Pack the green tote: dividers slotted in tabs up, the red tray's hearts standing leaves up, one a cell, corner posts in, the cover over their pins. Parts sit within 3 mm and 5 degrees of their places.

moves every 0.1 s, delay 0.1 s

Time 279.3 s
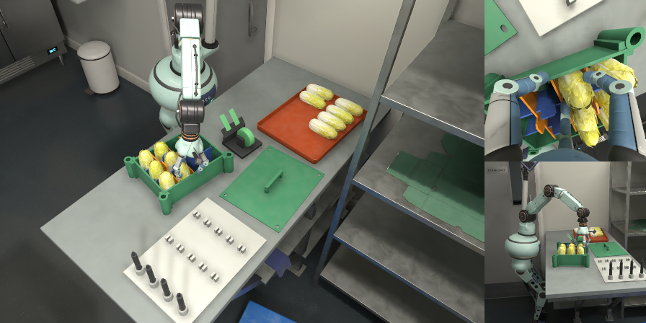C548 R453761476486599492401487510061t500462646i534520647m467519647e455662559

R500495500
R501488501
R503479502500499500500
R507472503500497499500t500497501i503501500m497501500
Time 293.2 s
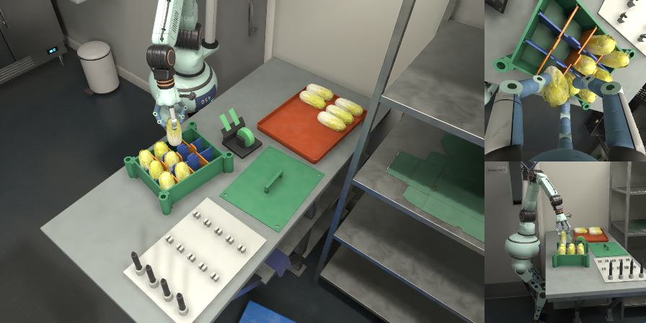C548 R439739509507597478433488427044t500467647i518511644m470517646e447632597

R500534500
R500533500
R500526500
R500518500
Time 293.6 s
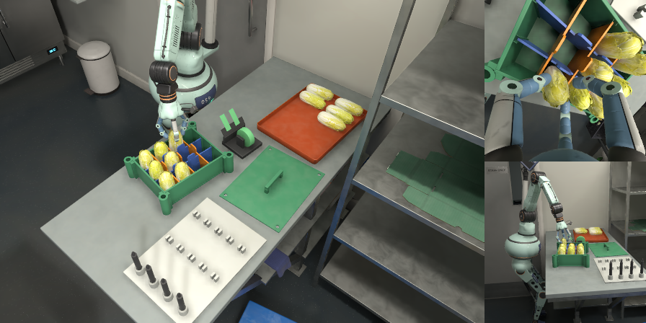C548 R439754509507597478433488427044t500467647i518511644m470517646e447636589

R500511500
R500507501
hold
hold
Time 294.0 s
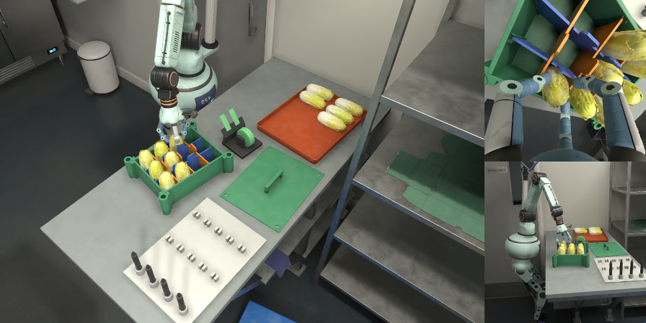C548 R439758509507597477433488427044t500467647i518511644m470518646e446638586

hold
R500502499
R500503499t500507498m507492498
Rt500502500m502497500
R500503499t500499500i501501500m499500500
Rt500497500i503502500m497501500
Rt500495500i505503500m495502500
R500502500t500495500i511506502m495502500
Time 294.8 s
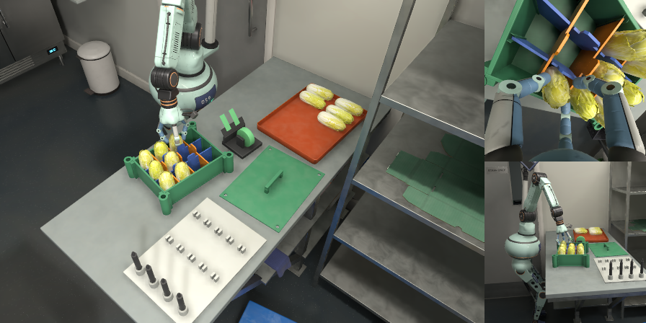C548 R439759509506597478433488427047t500465647i519512644m468519646e446638585

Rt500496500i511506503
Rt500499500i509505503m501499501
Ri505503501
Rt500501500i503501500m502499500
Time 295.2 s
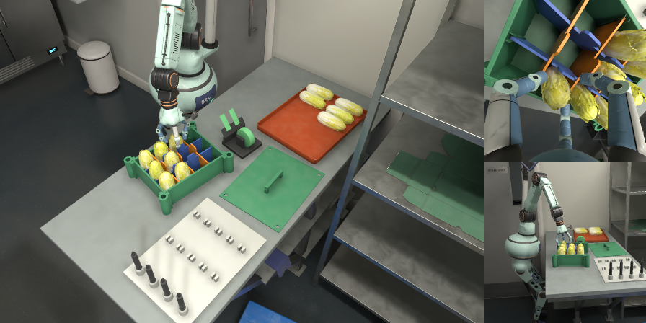C548 R439759509506597477433488427062t500460647i530518646m464521646e446638585

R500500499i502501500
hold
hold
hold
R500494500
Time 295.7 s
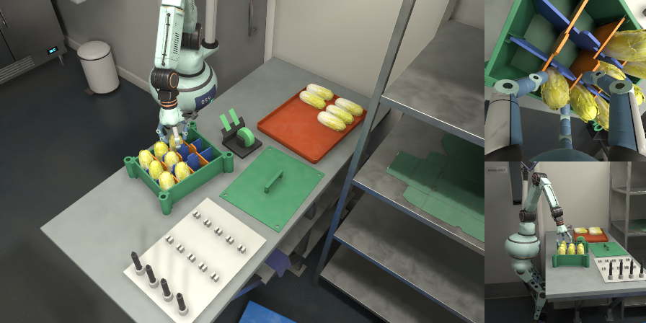C548 R439759509507597477433488427062t500461647i533519646m466519646e446638585

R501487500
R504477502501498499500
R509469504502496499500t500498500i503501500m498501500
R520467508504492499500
